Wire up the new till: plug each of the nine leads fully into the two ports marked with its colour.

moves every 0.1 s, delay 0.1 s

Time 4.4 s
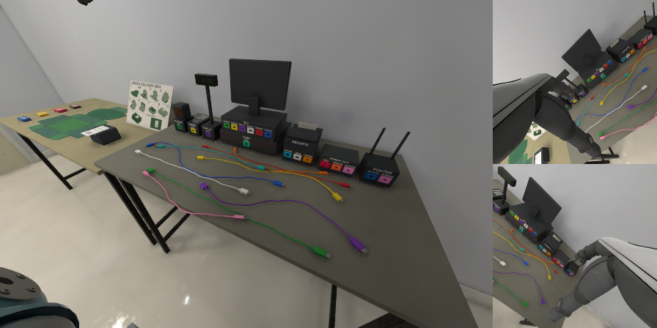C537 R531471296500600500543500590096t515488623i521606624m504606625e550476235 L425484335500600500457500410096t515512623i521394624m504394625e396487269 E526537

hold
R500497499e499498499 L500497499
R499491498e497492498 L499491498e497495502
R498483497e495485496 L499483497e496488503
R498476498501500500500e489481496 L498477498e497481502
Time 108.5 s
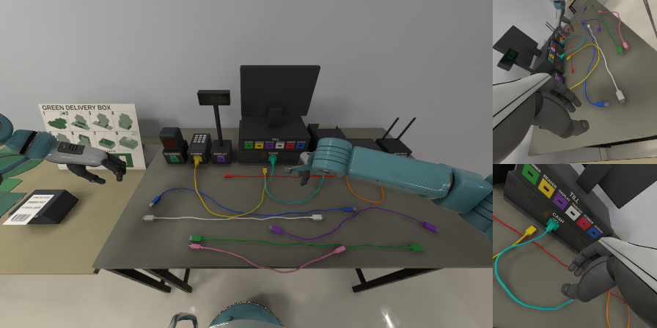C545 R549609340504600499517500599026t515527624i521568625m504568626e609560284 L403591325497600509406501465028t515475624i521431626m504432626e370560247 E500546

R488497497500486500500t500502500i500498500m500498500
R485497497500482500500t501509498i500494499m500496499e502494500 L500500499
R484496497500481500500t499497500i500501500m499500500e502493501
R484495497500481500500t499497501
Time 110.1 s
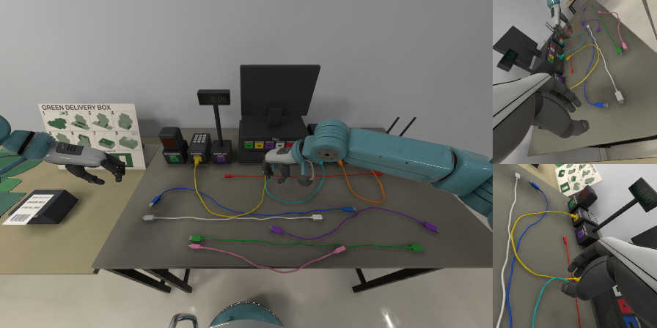C545 R523601334503600504422500563023t515528625i521566626m504566625e607553288 L403591324497600509406500465028t515475624i521431626m504432626e370559246 E500546

R484496496499481500500
R484496497500481501500
R484496497500481501500
R484496497500481500500
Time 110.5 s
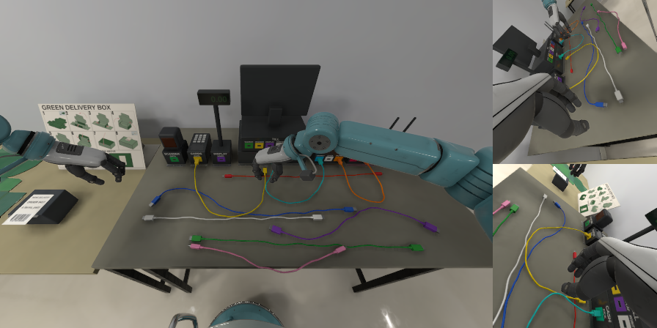C545 R516599333501600504408500539023t515528625i521566626m504566625e603552291 L403591324496599509406500465028t515475624i521431626m504432626e370559246 E500546

R484496497500482500500 L500500499
R485496497500482500500
R488497497500485500500
R491498497500489500500
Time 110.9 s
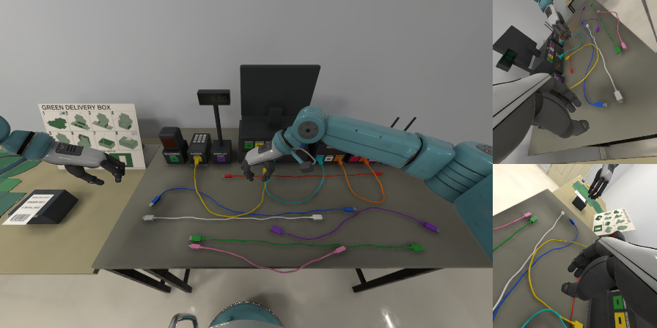C545 R509598331500600504401500513023t515528625i521566626m504566625e597552295 L403591323496599509406500465028t515475624i521431626m504432626e370559246 E500546

R495499498500494500500
R498499500
hold
hold
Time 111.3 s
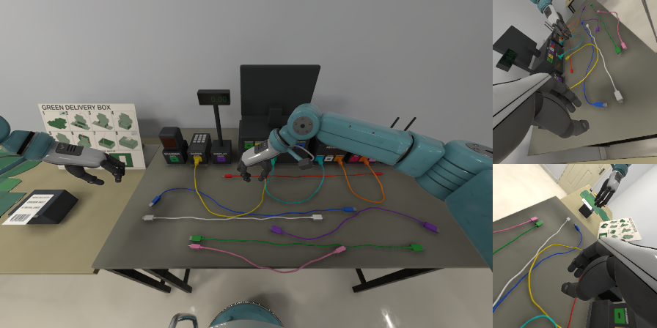C545 R507597331500600504400500506023t515528625i521566626m504566625e594553296 L403591323496599509406500465028t515475624i521431626m504432626e370559246 E500546

B501499500
B508495500
B521487501
B533480501
B540475501
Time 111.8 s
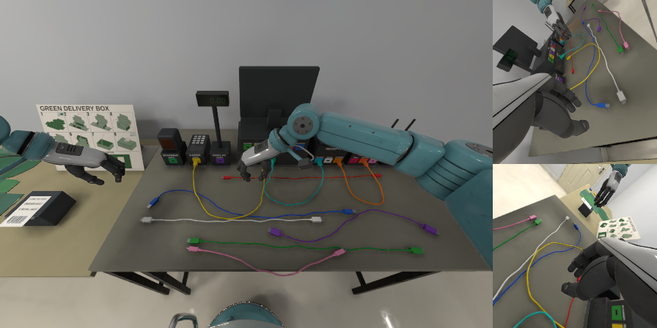C545 R507597331501600504400500506023t515528625i521566626m504566625e594553297 L403591324496599510406500465028t515475624i521431626m504432626e370559247 E500546

R501501501 B540475501
B533480501
B520488501
hold
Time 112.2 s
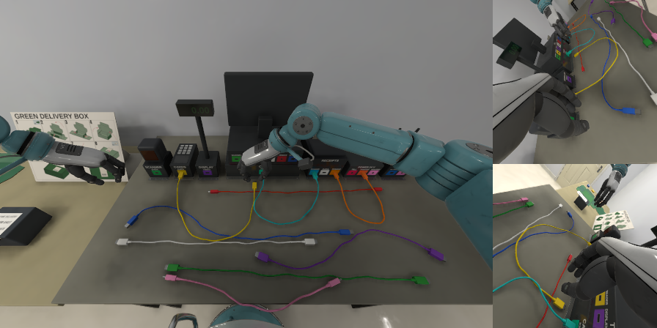C545 R507597331500600504400500506023t515528625i521566626m504566625e593553296 L403591323496600509406499465028t515475624i521431626m504432626e369559245 E500546

hold
hold
hold
hold
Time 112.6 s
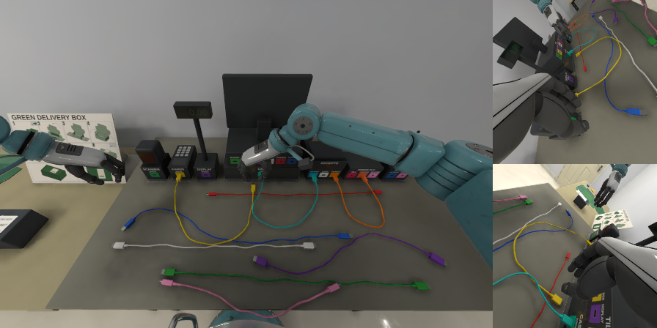C545 R507597331500600504400500506023t515528625i521566626m504566625e594553297 L403591324496599509406500465028t515475624i521431626m504432626e370559246 E500546

hold
hold
R500506506
R500513513 L500500500
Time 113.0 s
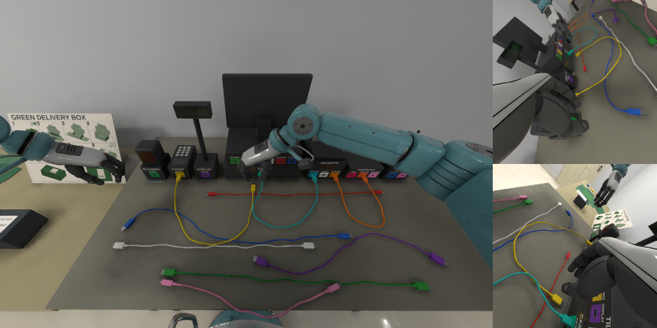C545 R507597331500600504400500506023t515528625i521566626m504566625e594553296 L403591323496599509406500465028t515475624i521431626m504432626e370559246 E500546

R500519518
R500521521
R500519519
R500514515
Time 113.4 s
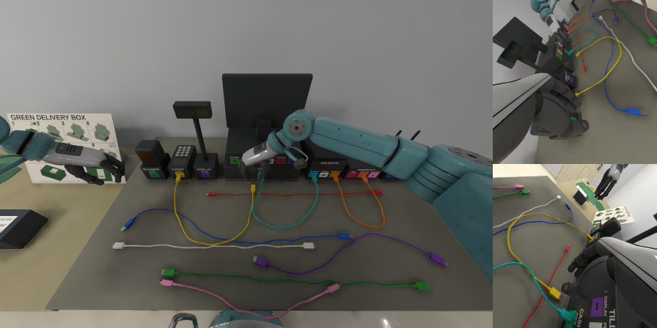C545 R507604338500600504400500506023t515528625i521566626m504566625e590556297 L403591323496599509406500465028t515475624i521431626m504432626e370558246 E500546

R500507508 L500500499
hold
R500500500
hold
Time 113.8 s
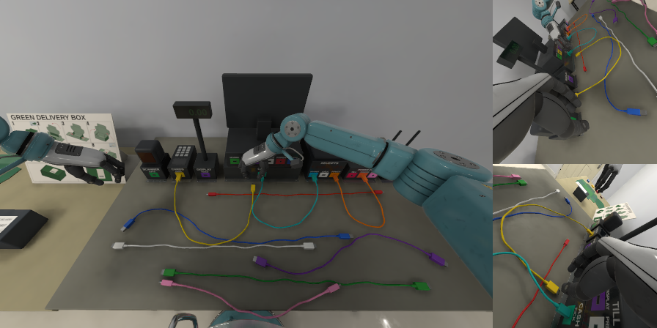C545 R507608342500600504400500506023t515528625i521566626m504566625e587558298 L403591323496599509406500465028t515475624i521431626m504432626e370558245 E500546

hold
hold
L499500500
L498500499
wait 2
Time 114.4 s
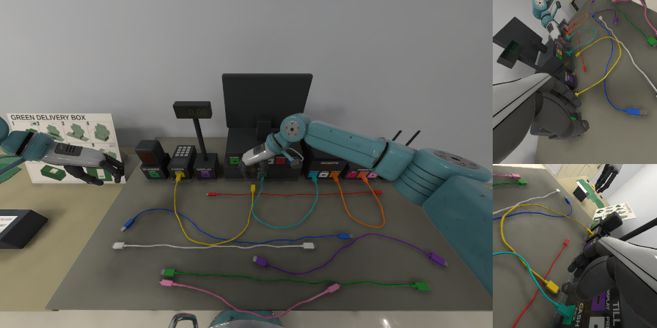C545 R507608342500600504400500506023t515528625i521566626m504566625e587558298 L402591323496600509406500465028t515475624i521431626m504432626e369558245 E500546

hold
R498514500500499495500t500499500
R497528500500499491500
R497533499500500491500 L500500501
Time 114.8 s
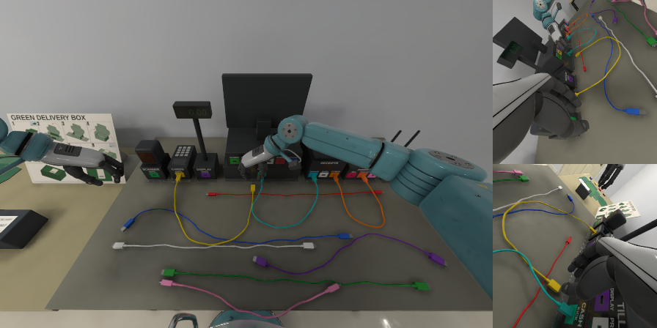C545 R507612342505600504400504505023t515528625i521566626m504566625e586559298 L402591323496599509406500465028t515475624i521431626m504432626e369558245 E500546

R499530500500500494500
R500524500
R500516500e498504499
R498508500500500504500
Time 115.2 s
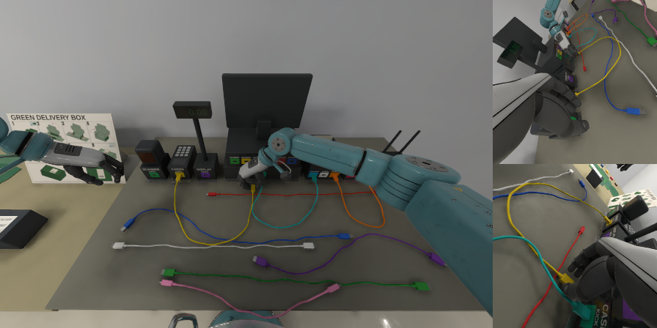C545 R507624342512599504401512505023t515528625i521566626m504566625e581563298 L402591323496599509406500465028t515475624i521431626m504432626e369558245 E500546

R497503500500500507500
R495502500500500508500
R493501501500500507500
R491501501t500501500
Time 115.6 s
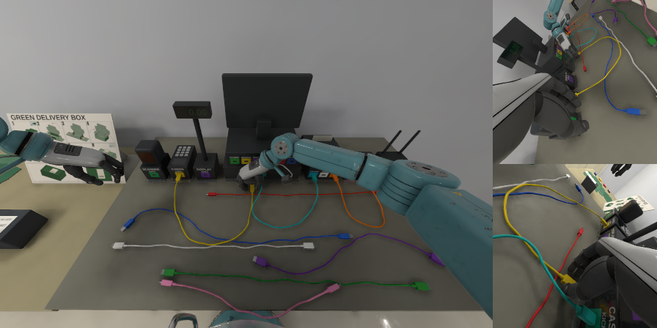C545 R505625342503600504400503505024t515527625i521566626m504566625e582565297 L402591323496599509406500465028t515475624i521431626m504432626e369558245 E500546

R490500500500500502500
R495501500
R500502500
hold
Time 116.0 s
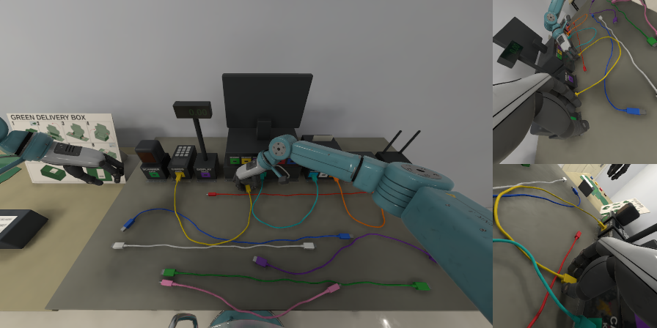C545 R502625342500600504400500505023t515528625i521566626m504566625e580566297 L402591323496599509406500465028t515475624i521431626m504432626e370558245 E500546

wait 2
R501500499
R501499498500498500500
R500499498500493500500i500500499
R500500500500487500500
